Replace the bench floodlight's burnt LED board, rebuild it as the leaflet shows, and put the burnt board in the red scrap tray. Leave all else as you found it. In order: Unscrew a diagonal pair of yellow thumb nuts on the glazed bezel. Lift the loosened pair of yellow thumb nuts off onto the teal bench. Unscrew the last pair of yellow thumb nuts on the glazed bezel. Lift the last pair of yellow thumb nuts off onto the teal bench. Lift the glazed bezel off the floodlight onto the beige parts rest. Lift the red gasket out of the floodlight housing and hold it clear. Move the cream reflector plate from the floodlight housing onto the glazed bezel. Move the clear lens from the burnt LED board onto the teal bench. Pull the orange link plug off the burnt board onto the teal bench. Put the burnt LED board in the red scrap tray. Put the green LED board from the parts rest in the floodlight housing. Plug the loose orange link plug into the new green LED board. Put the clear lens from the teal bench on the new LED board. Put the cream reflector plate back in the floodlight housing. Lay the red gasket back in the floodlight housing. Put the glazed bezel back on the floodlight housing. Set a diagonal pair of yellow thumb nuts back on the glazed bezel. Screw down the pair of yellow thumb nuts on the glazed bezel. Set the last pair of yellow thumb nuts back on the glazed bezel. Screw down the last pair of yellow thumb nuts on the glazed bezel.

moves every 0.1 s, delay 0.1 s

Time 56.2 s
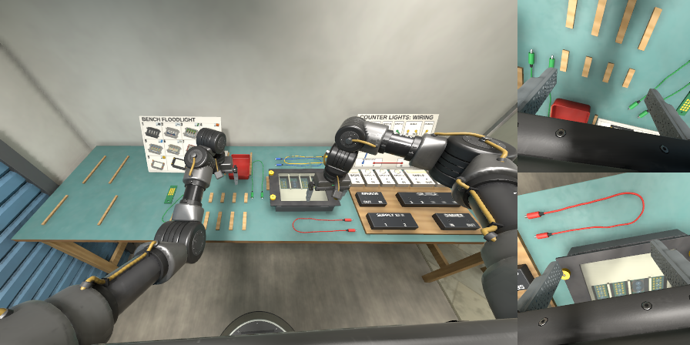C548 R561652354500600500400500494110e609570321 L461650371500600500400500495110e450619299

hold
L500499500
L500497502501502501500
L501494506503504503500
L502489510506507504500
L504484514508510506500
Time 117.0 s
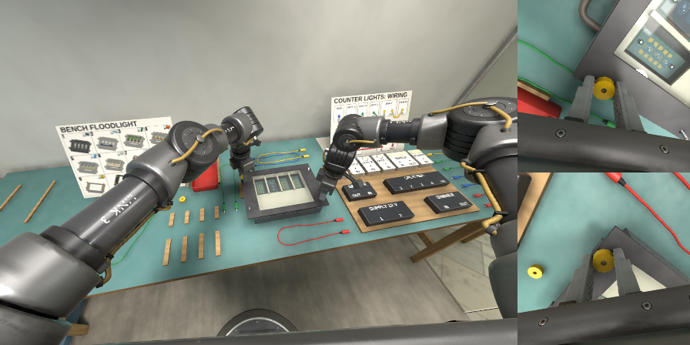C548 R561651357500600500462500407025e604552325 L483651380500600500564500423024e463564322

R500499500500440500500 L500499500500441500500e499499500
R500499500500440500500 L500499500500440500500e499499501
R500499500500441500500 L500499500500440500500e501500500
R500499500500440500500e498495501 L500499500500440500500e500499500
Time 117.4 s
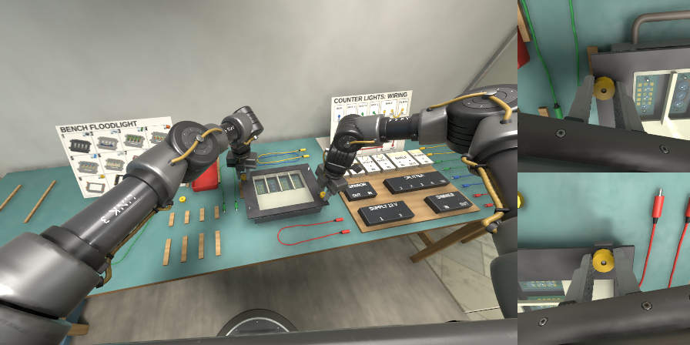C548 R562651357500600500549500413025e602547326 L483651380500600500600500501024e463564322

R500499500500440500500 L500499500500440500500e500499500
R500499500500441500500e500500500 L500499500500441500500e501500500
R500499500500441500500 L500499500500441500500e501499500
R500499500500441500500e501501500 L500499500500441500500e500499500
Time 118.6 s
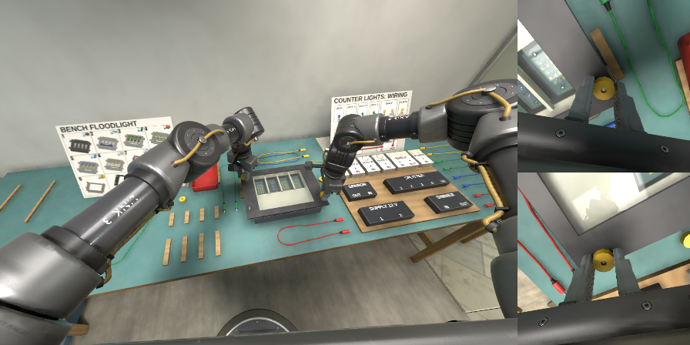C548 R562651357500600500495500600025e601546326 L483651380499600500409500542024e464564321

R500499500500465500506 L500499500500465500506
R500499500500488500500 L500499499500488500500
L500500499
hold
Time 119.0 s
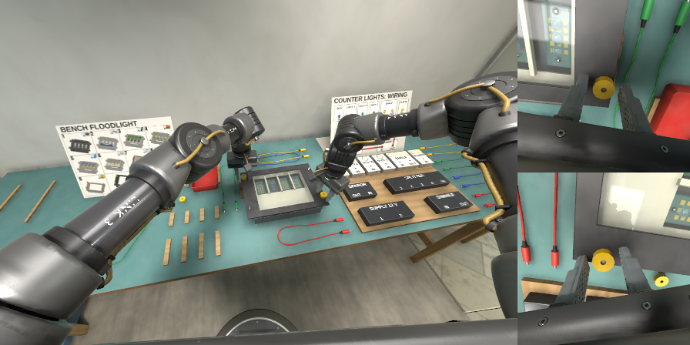C548 R562651357500600500444500583035e600544327 L483651380500600499400500490031e465565321

hold
R500500499500504500500 L500500500500504500500
R500500499500525500500 L500500500500525500500
R500500500500547500500 L500500500500547500500
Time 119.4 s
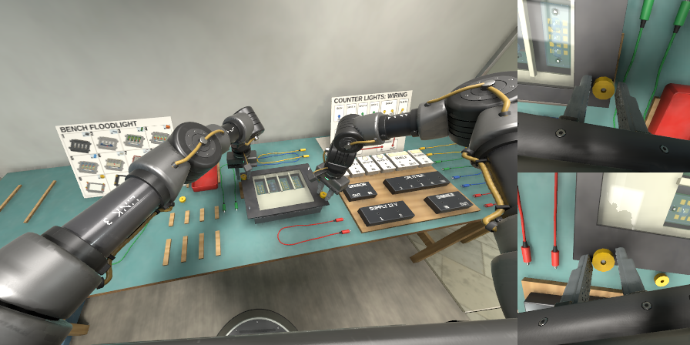C548 R562651357500600500450500587031e601545326 L483651380500600499400500497030e464563322

R500500500500557500500 L500500500500557500500
R500500500500560500500 L499500500500560499500e491489504
R500500500500560500500 L499500499500560499500e494495503
R500499500500560500500 L500499500500560500500e499498500
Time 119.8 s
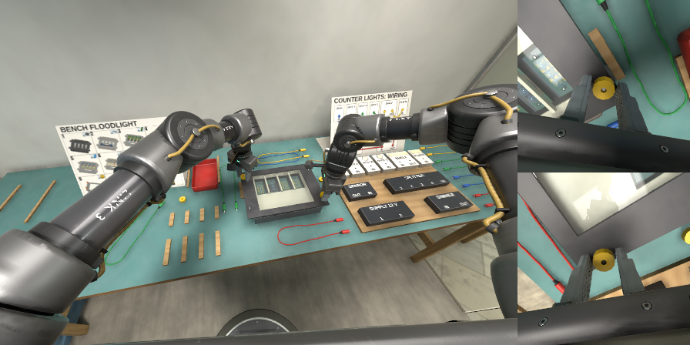C548 R562651357500600500532500595031e603550326 L483651380500600500432500573030e460559323

R500500500500560500500 L500500500500559500500e501500500
R500500500500559500500 L501500500500559500500e501500500
R500500500500559500500 L500500500500559500500e500499500
R500500499500559499500 L500500499500559500500e499499500
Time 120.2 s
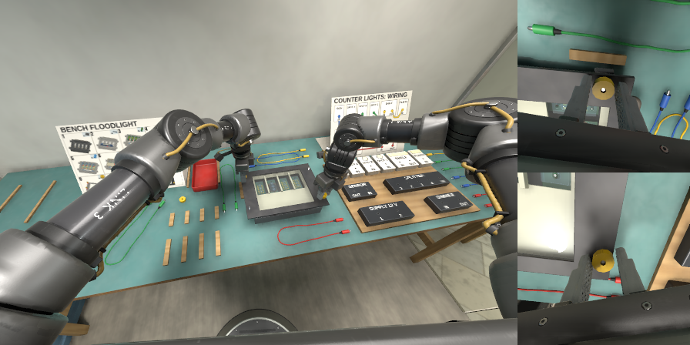C548 R562651357500600500590500543031e605553325 L483651380500600500504500600030e460559323

R500499500500560499500 L499500500500560500500e499500499
R499500499500560500500 L500500500500560500500e500502499
R500500500500559500500e501502499 L500500500500559500500e500501499
R500500500500560500500e499499500 L500499500500560500500e499499499
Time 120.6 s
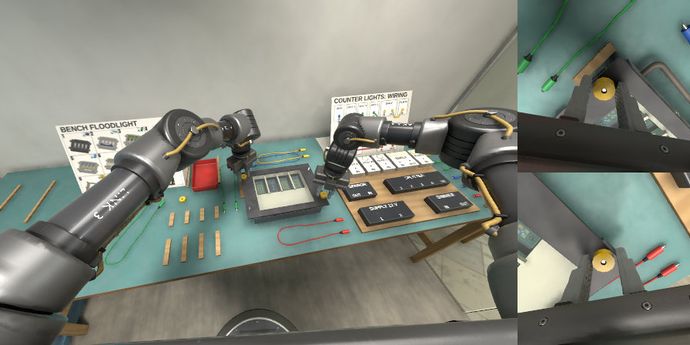C548 R562650357500600500585500447031e606557324 L483651380500600500587500550030e460558323

R499499500500560500500 L500499500500560500500e499499500
R500501499500559500500e500500500 L500500499500559499500e498501500
R500500500500559500500 L500500500500559499500e498501499
R499499500500560500500e498496500 L500500500500560500500e500500499
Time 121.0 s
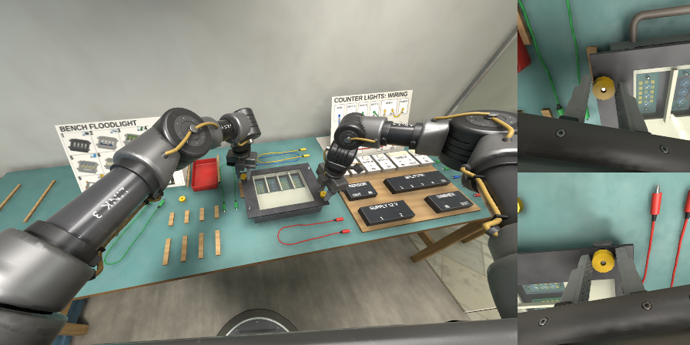C548 R562651357500600500523500403031e607558324 L483650380500600500597500475030e460558323

R500501499500560500500 L500501499500561500500e500499500
R500499500500559500500e500501500 L500499500500560500500e500497500
R500500499500560500500e500499500 L499499500500559500500e500500499
R499500500500560500500 L500500500500559500500e501502499
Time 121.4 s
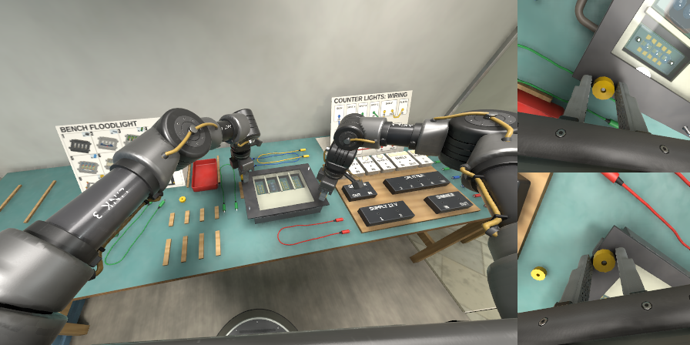C548 R562651357500600500431500428031e606558324 L483651380500600500530500405030e460558323

R500499500500560500500 L500500500500560499500e499501500
R500500500500555500488 L500500500500555500488
R500500500500534500500 L500500500500534500500
R500500500500512500500 L500500499500512500500
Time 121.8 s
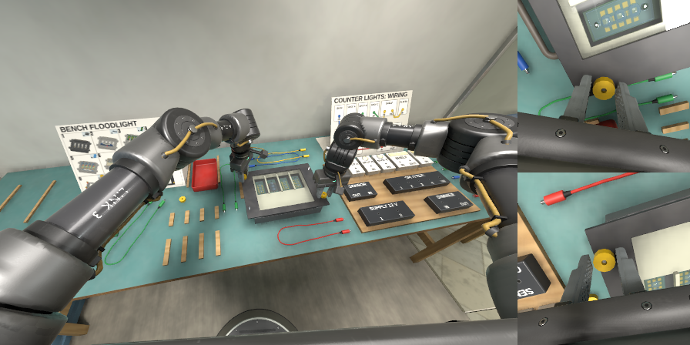C548 R562651357500600500400500497031e607560324 L483651380500600500456500410030e460557323

hold
hold
hold
R500499500500475500500e498484501 L500499500500475500500
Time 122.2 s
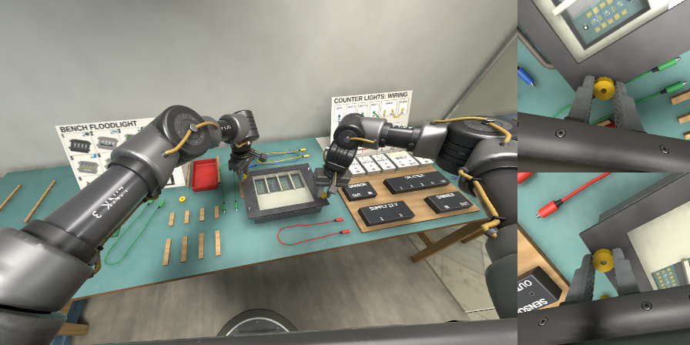C548 R562651357500600500400500507023e607561324 L483651380500600500447500415024e459557323

R500499499500450500500 L500499500500450500500
R500499499500441500500e496485504 L500499500500441500500
R500499499500441500500 L500499500500441500500e510517495
R500499499500441500500 L500499500500441500500e506509497
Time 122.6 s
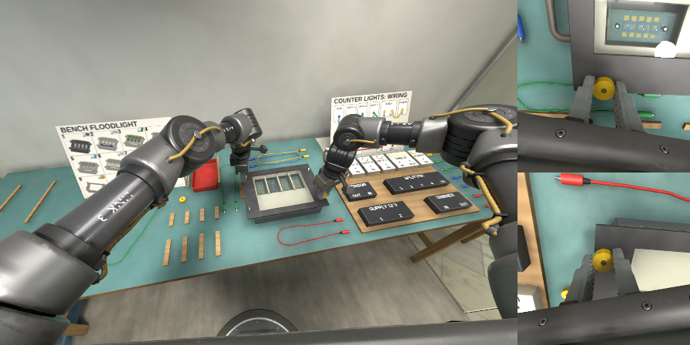C548 R562651357500600500419500441023e606555325 L483651380500600500513500401024e462561323

R500499500500440500500 L500499500500441500500e503503499
R500499500500439500500 L500499500500440500500e501501500
R500499500500441500500 L500499500500441500500e501501500
R501499500500441500500 L500499500500441500500e499499500
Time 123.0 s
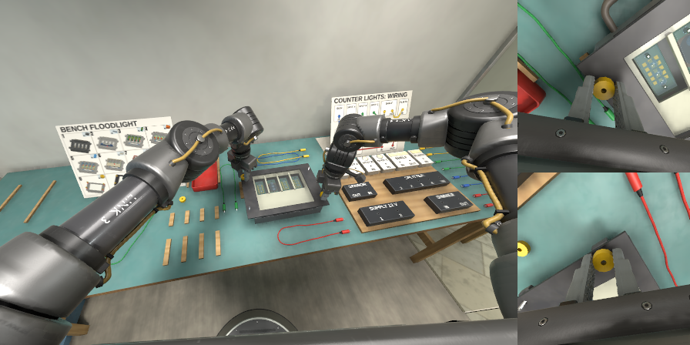C548 R561651357500600500506500400023e603549326 L483651380500600500591500458024e463564322

R501499500500441500500e497493501 L500499500500441500500e499499500
R501499500500441500500 L500499500500441500500e500500500
R501499500500440500500 L500499500500440500500e500500500
R501499500500440499500e496494501 L500499500500439500500e500499500
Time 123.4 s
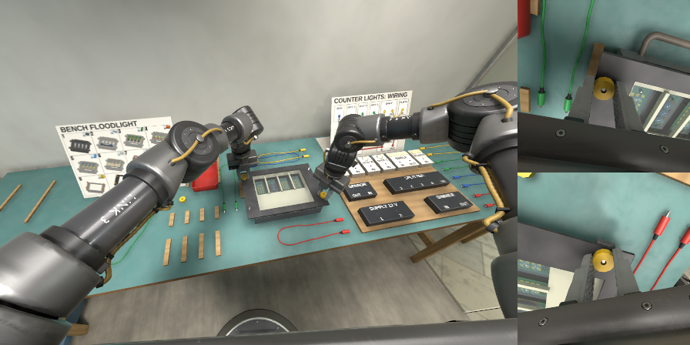C548 R562651357500600500582500443023e601546326 L483651380500600500589500545024e463564322

R500499500500441499500e500501500 L500499500500441500500e500499500
R500499500500441500500 L500499500500441500500e501500500
R500499500500441500500e500500500 L500499500500441500500e501500500
R500499500500440500500e502503499 L500499500500440500500e501499500
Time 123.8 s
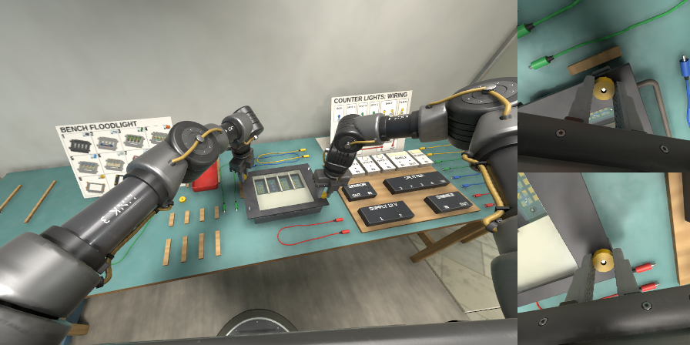C548 R562651357500600500596500527023e601546326 L483651380500600500521500598024e464564322

R500499500500440500500e502502499 L500499500500440500500e501500500
R500499500500440500500 L500499500500440500500e502500500
R500499500500440500500e500499500 L500499500500440500500e501499500
R500499500500441500500e502502499 L500499500500441500500e499497501
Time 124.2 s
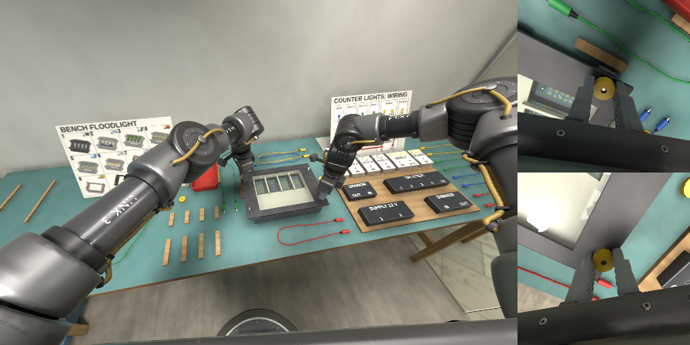C548 R562651357500600500548500588023e601546326 L483651380499600500445500584024e464564322

R500499500500441500500e501501499 L500499500500441500500e500499500
R500499500500440500500 L500499500500440499500e500501500
R500499500500445500514 L500499500500445499514e501502500
R500499500500465500508 L500499500500465500507
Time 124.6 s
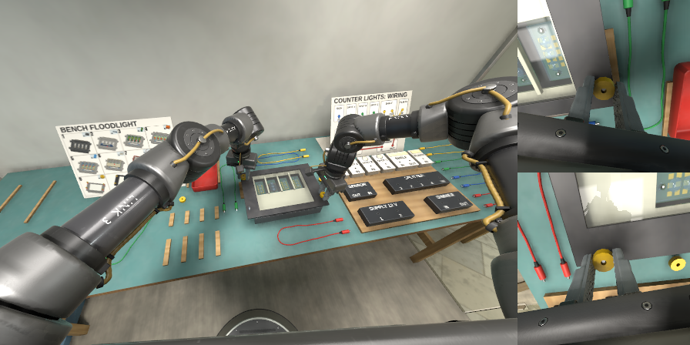C548 R562651357500600500454500589023e600544326 L483651380500600500400500502024e464565321

R500499500500487500500
hold
R500500499500504500500 L500500499500504500500
R499500499500525500500 L499500499500525500500
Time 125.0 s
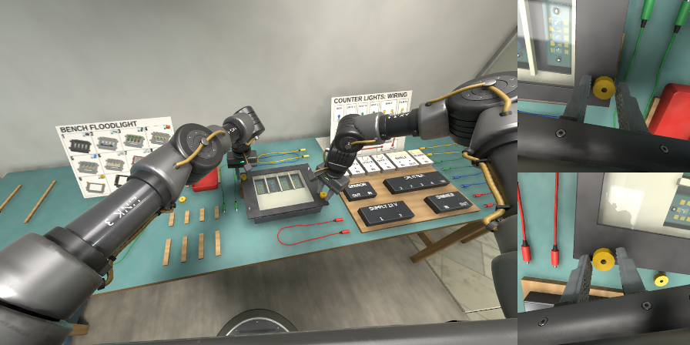C548 R562651357500600500446500584031e600544326 L483651380500600500400500492031e465565321

R499500500500547500500 L499500500500547500500
R500500500500558500500 L500500500500558500500
R501500500500560500500 L500500500500560500500
R501500500500561500500 L500499500500560500500e495492502
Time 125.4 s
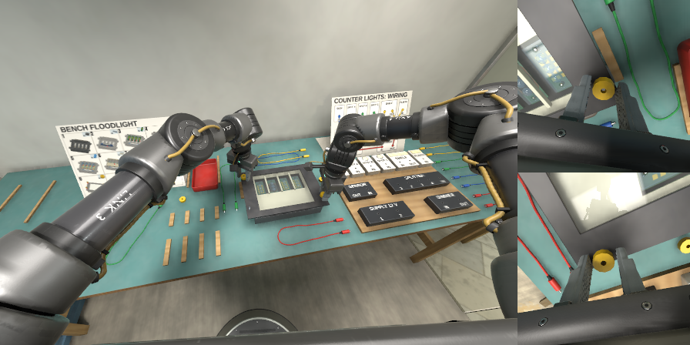C548 R562651357500600500522500598031e603549326 L483651380499600500425499566031e460559323

R500500500500560500500 L500499500500559500500e499500500
R500500499500559500500 L500500500500559500500e500501500
R500500499500559500500 L500500500500559500500e500501500
R499500500500560500500 L500500499500560500500e499502500
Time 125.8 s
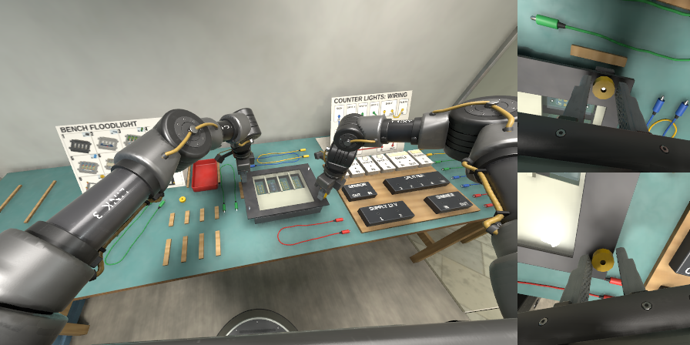C548 R562651357500600500590500544031e605553325 L483651380500600500504500600031e460559323

R499500500500559500500 L500500499500560500500
R500499500500560500500 L499500500500560500500e499498501
R500500500500560500500 L499500500500559500500e501503500
R500500500500560500500e499501500 L500500500500559500500e501503500
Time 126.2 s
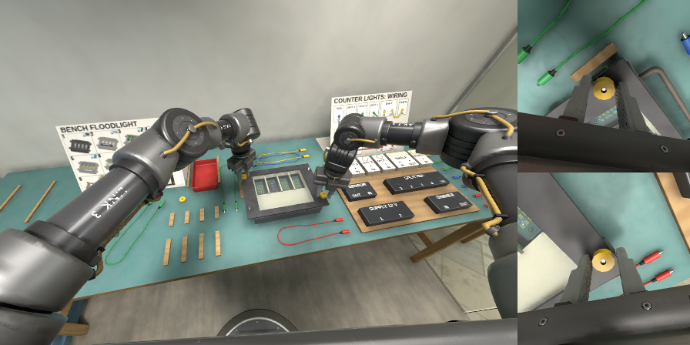C548 R562651357500600500590500457031e607558324 L483651380500600500580500559031e459559323

R500500499500559500500 L500500500500559500500e500499501
R499499500500559500500e499501500 L500499500500560500500e500498500
R500500499499559500500e498498501 L500500500500559500500e501501499
R500500500500559500500 L500500500500559500500e501500500
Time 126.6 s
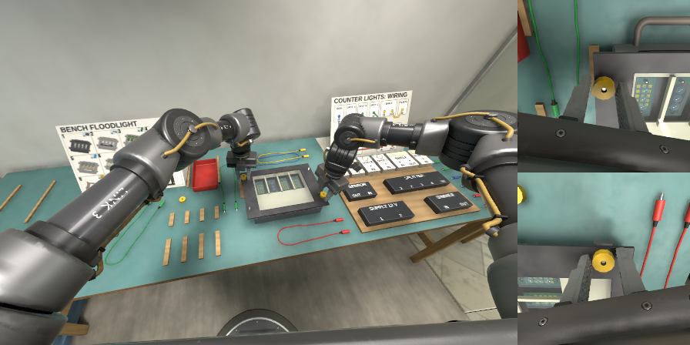C548 R562651357500600500523500403031e606558324 L483651380500600500597500475031e460559323

R500500500500560500500e499499500 L500500499500560500500e499500500
R500500500500560500500 L500499500500560500500e500498500
R499499500500560500500e500501500 L500500500500560500500e500500499
R500500499500559500500e500498500 L500500500500559500500e500500499
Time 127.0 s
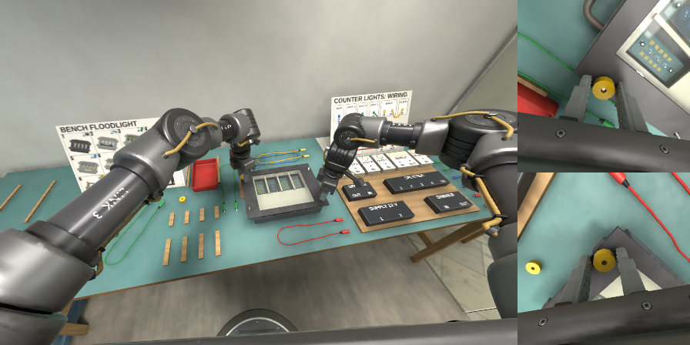C548 R562651357500600500439500421031e606558324 L483651380500600500541500409031e460558323

R500500500500560500500 L500500500500560499500e499501500
R500500500500560500500 L500499500500560499500e499501500
R500500500500555500488 L499500500500555500488
R500500500500535500500 L500500499500536500500
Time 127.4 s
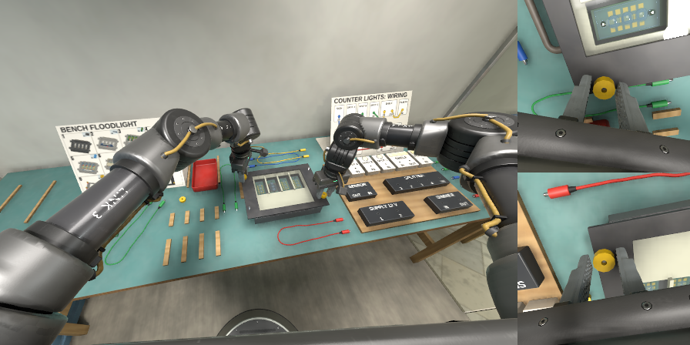C548 R562651357500600500400500496031e607560324 L483651380500600500456500410029e459558323

R500500500500512500500
R500499499500502500500 L500500499500502500500
R500499499500496500500e499494501 L500500500500496500500
R500499499500475500500e497486503 L500499500500475500495
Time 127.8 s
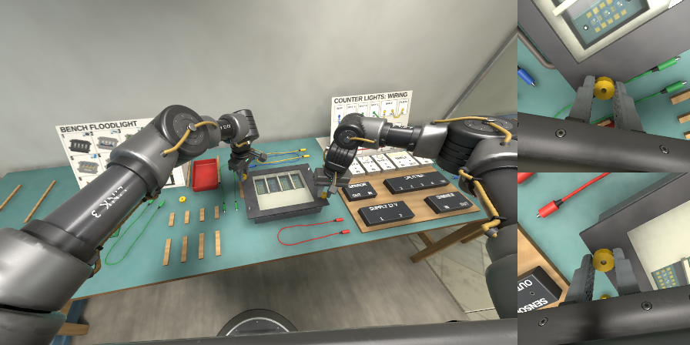C548 R562651357500600500400500505024e607560324 L483651380500600500448500415023e459557323

R500499499500452500494e496482503 L500499500500452500500
R500499499500442500500 L500499500500442500500
R500499499500440500500 L500499500500440500500
R500499499500441500500 L500499500500441500500e508511496
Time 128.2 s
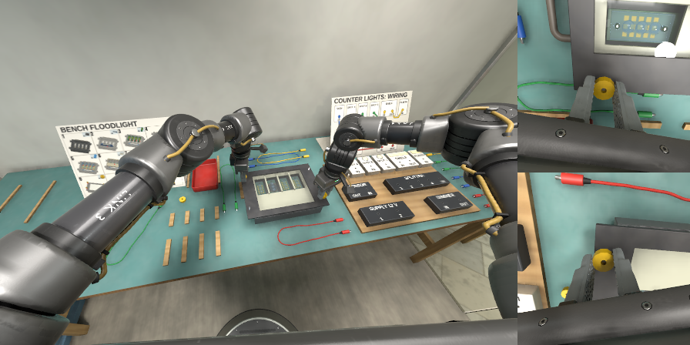C548 R562651357500600500426500433024e605554325 L483651380500600500524500403023e462563322

R501499499500440500500 L500499500500440500500e504505498
R501499499500441500500 L500499500500441500500e501501499
R501499500500441499500 L500499500500441500500e501500500
R501499500500440499500 L500499500500440500500e499499500
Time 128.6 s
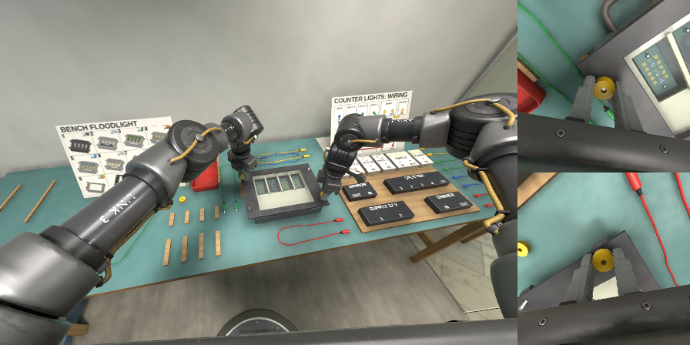C548 R562651357499600500494500400024e605551325 L483651380500600500585500448023e463564322

R501499500500440500500 L500499500500440500500e499499500
R501498500500440500500 L500499500500440500500e500499501
R501498500501441499500e496492501 L500498500500441500500e502501499
R501498500501440500500 L500498500500440500500e501499500
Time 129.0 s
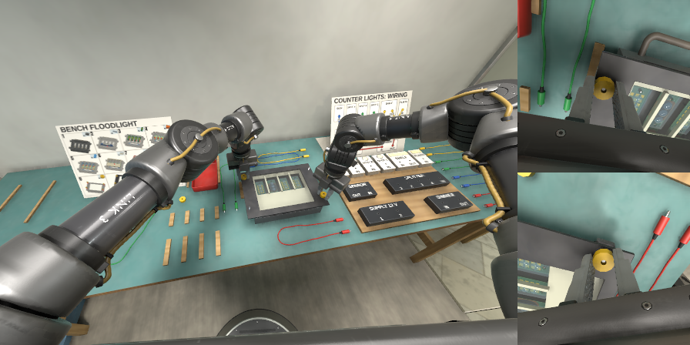C548 R562651357500600500582500442024e602546326 L483651380500600500590500544023e464564322

R501498500500440500500e501500500 L500498500500440500500e500498500
R500498500500441500500 L500498500500441500500e500498500
R500498500500440500500e501501500 L500498500500440500500e500499500
R500498500501440500500 L500498500500440500500e501499500
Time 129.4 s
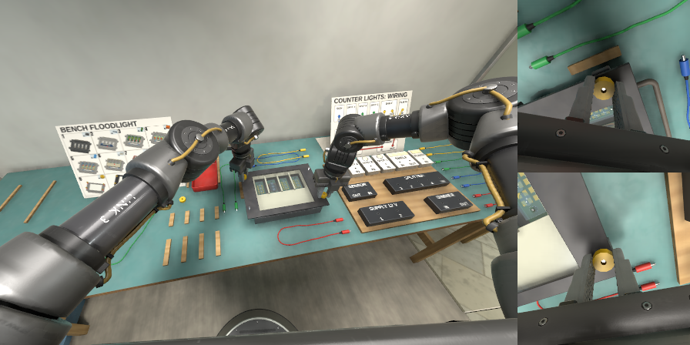C548 R562651357500600500596500527024e601545326 L483651380500600500521500598023e463564322

R500498500500440500500e502500499 L500498500500440500500e502500499
R500498500500440500500 L500498500500441500500e501499499
R500498500500440500500e501500499 L500498500500440500500e501499499
R500498500500440500500 L500498500500440499500e500500501
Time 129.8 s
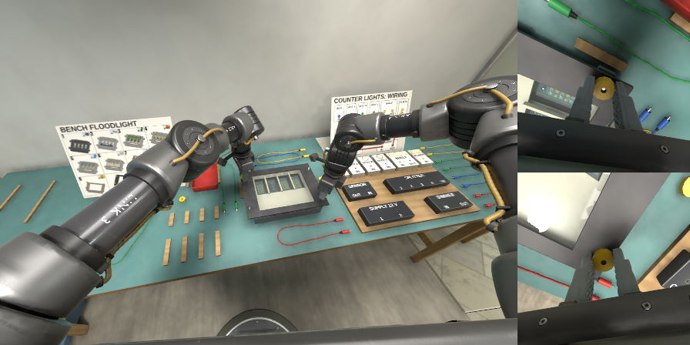C548 R562650357500600500538500593024e601545326 L483651380499600500437500577023e464564322

R500500500500441500500e502502499 L500498500500440500500e499498500
R499500500500440500500 L500499499500440500500e499499500
R500500499500444500500 L500500499500444500500e500501500
R500499500500465500500 L500500499500465500500
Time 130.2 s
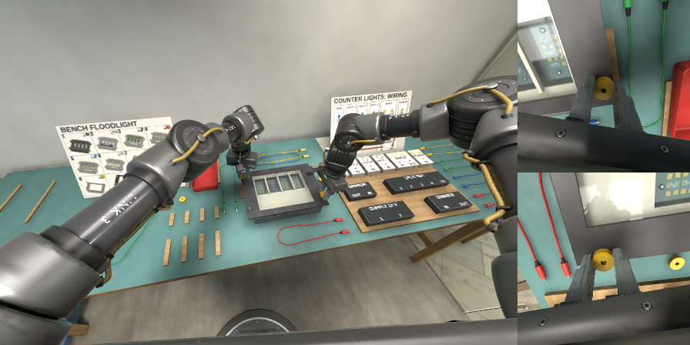C548 R562650357500600500454500589024e600544326 L483650380500600500400500501023e464564322

R500500499500487500500
R500499500
L500500500500500500500
hold
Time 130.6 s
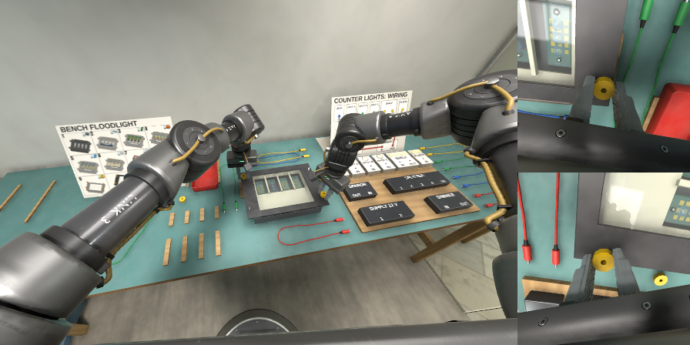C548 R562650357500600500444500583024e600543326 L483650380500600500400500490023e464564322

hold
R499492500 L500491500
R500485500500502500500 L499484500500502500500
R502485499500513500500 L495485498500510500500
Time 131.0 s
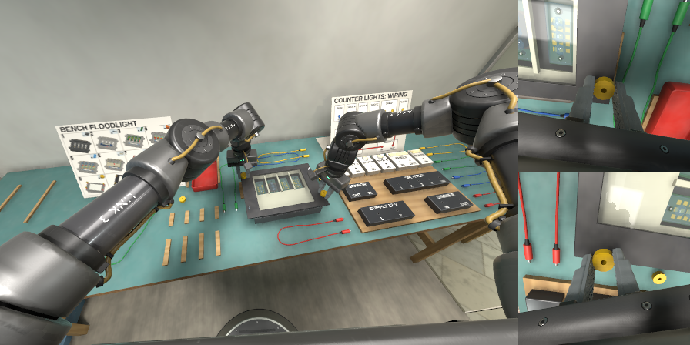C548 R562648357500600500444500583024e600542326 L483647380499600500400499491023e464563321

R504491499499525500500 L490491495500521500500
R506496501500537500500 L485495494499532500500
R507499501500546500500 L481498494499540499500
R508500501500550500500 L480500493500544499500e465479506
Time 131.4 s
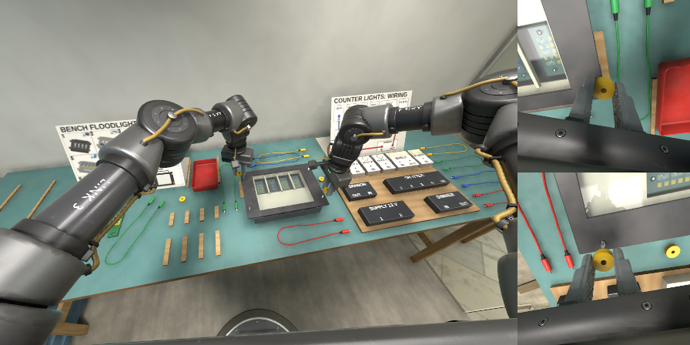C548 R564644357500600500495500600024e605542324 L477644377500600500407500536023e450554326

R508500501500551500500 L480500492500545500500e471482504
R508500501500552500500 L480500491500546500500e473488502
R509500500500552500500 L480500491500546500500e473492501
R508499501500551500500 L480498493500546500500e476493500
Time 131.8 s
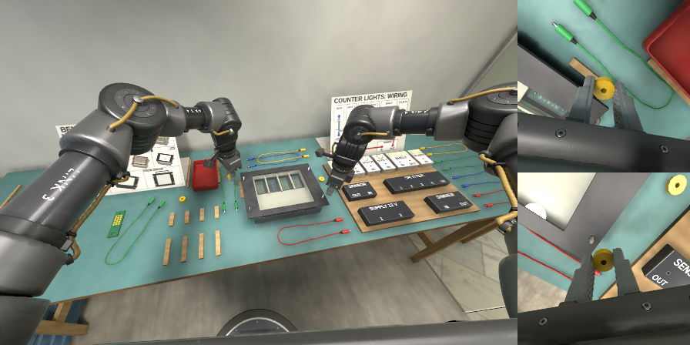C548 R567644358500600500558500581024e608545323 L470644375500600500443500582023e440549327

R508500500500551500500 L480500493499546500500e479493500
R508500500500552499500 L480500493500546500500e478495499
R508500501500552499500 L480499492500546500500e476493498
R508502501500552500500 L480500492500546500500e478496498
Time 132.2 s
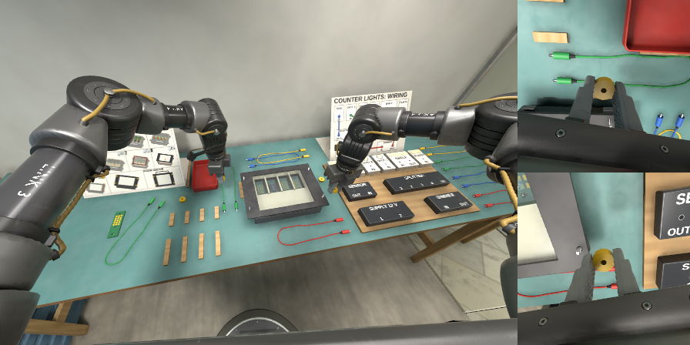C548 R571644358500600500598500517024e611549322 L461644371500600500509500600023e430546326

R508502501500551500500 L480500492500545500500e479499498
R508503501500551500500 L480502492500546500500e477499497
R508505500500551500500e504502497 L480505492500546500500e481501497
R508507500500552500500e504502498 L480509493500546500500e481505497
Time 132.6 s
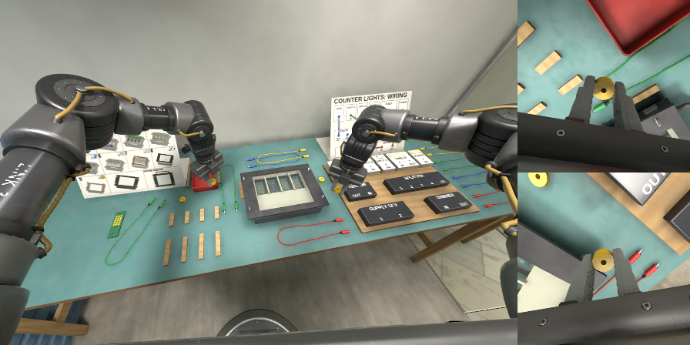C548 R575646359500600500577500436024e614552320 L451645367500600500576500565023e418544325

R507510501500550500500e502508497 L481514494500543500500e482507497
R506523500500542500500 L486527494500532500500e488520499
R505533501500531500500 L492535497500519500500e496528501
R503534501500517500500 L496534499500508500500e501527501
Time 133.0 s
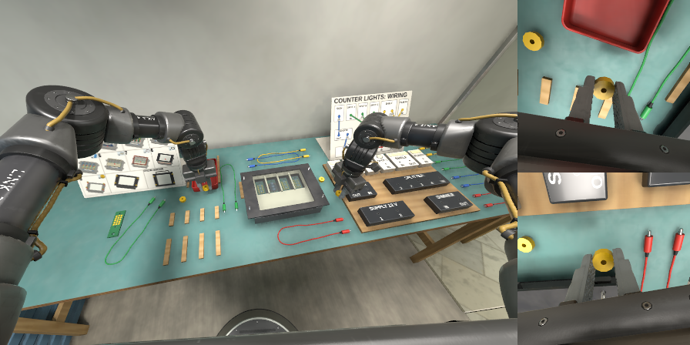C548 R578655359500600499525500403024e615559320 L446656365500600500598500522023e413552325

R501527501 L499524500
R500515500 L500512499
L500503499
R500499499
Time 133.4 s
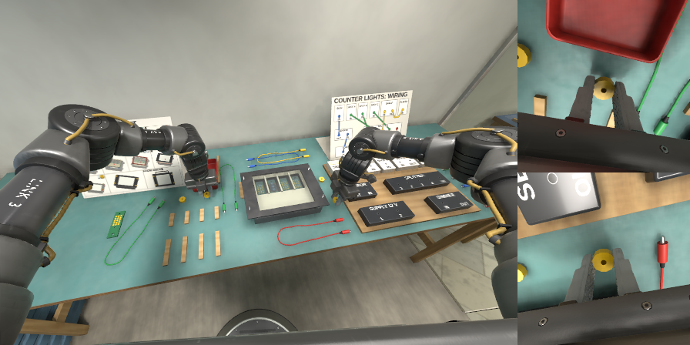C548 R578663359500600500520500402024e613564319 L445663365500600500598500520023e414557324

L500500500500501500500
hold
L500500500
R500501499 L500500500
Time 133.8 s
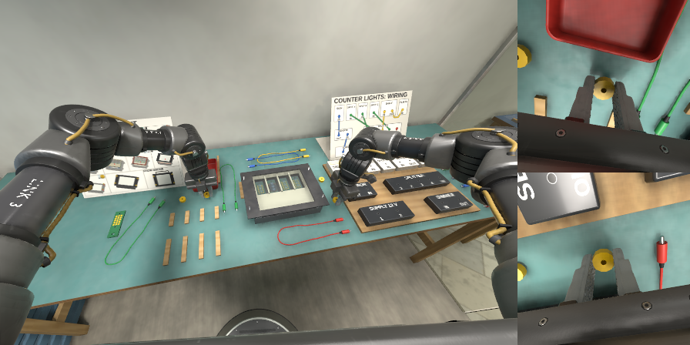C548 R578663359500600500520500402024e613564319 L445663365500600500598500519023e414558324

R500506499 L500506500
R499512499 L500512500
R499512500 L500512500
R500509501 L500509500
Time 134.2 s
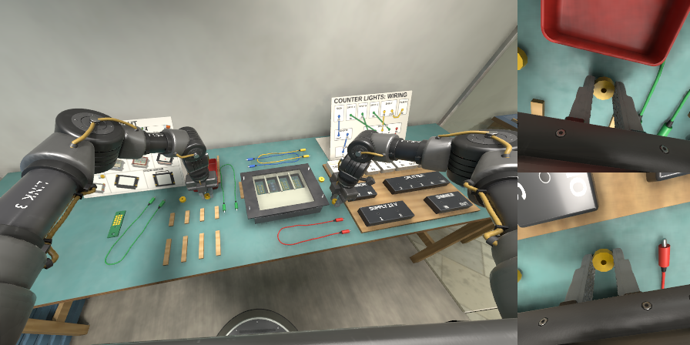C548 R578666359500600499520500402024e613566320 L445666365500600500598500520023e415560325

R500504500 L500505500
R499501499500500500516 L500501500500500500517
hold
hold
